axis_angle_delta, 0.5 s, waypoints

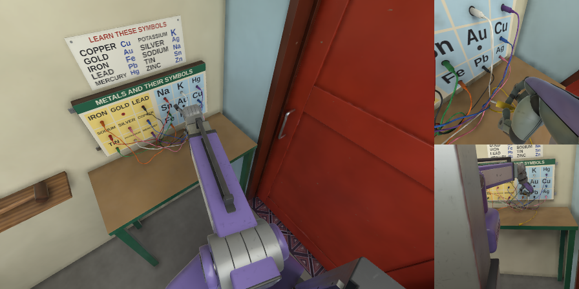R 622 -268 158, 34 34 -87, 18 -94 -30, 0, tips 17 37 104, 20 58 104, 7 32 71, -8 28 65, -17 31 57. Base. Camera 13 116 855, 48 -46 -74, -69 -72 0

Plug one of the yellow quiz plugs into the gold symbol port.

position: 2.7 -5.0 1.7; rotation: 0.11 -0.07 -0.99 21.4; thumb: 0.1 0.9 -0.5; index: 0.1 -0.9 -0.5; middle: 0.0 0.0 0.0; ring: 0.0 0.0 -0.1; little: 0.0 0.0 0.1
base: 0.0 0.0 0.0
